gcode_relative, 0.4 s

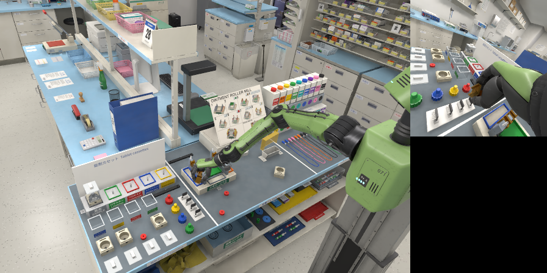R 386 -606 178, 28 -3 -96, 70 -68 23, 20, tips 15 29 124, 24 64 125, 6 64 125, -10 42 56. Base. Camera 961 290 1209, -45 -67 -58, -85 52 5

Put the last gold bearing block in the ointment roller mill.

G91 G1 X-59.8 Y-63.8 Z8.7 A1.0 B7.9 C14.5 S5.0
M100 (thumb) 0.3 1.0 -0.1
M100 (middle) 0.3 0.9 1.4
M100 (ring) 0.0 1.0 0.1
